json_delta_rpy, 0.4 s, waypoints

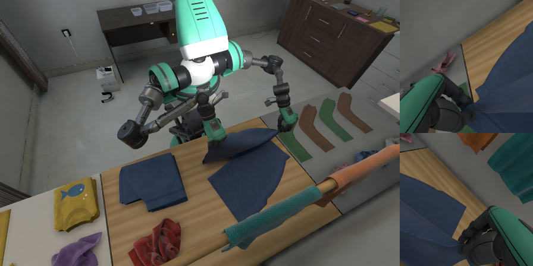R 437 -155 1063, -4 0 -100, 100 1 -4, 0, tips 14 38 125, 20 53 126, 4 51 125, -12 47 122, -28 49 109. L 500 243 948, -1 -1 -100, -100 -1 1, 1, tips 16 -37 125, 22 -54 127, 6 -53 126, -12 -47 122, -27 -49 110. Base. Camera 778 -476 1738, -50 34 -80, 55 83 1

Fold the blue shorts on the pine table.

{"right": {"position": {"x": 50.7, "y": 0.8, "z": 0.7}, "rotation": {"roll": 0.0, "pitch": -1.3, "yaw": 0.0}, "thumb": {"thumb_x": 5.5, "thumb_y": 35.9, "thumb_z": -18.5}, "index": {"index_x": -0.9, "index_y": -21.6, "index_z": -10.2}, "middle": {"middle_x": 0.9, "middle_y": -8.9, "middle_z": -4.6}, "ring": {"ring_x": 0.0, "ring_y": 0.7, "ring_z": -0.1}, "little": {"little_x": 0.6, "little_y": 0.2, "little_z": -0.1}}, "left": {"position": {"x": 15.8, "y": -4.8, "z": -7.8}, "rotation": {"roll": 0.0, "pitch": 1.0, "yaw": -0.5}, "grip": 0.00, "thumb": {"thumb_x": 3.7, "thumb_y": -38.3, "thumb_z": -19.7}, "index": {"index_x": -2.9, "index_y": 23.6, "index_z": -11.1}, "middle": {"middle_x": -1.1, "middle_y": 11.6, "middle_z": -5.9}, "ring": {"ring_x": 0.0, "ring_y": 0.2, "ring_z": -0.1}, "little": {"little_x": 0.1, "little_y": -0.8, "little_z": 0.0}}, "base": {"forward": 0.1, "left": 0.0, "turn_left": 0.0}}
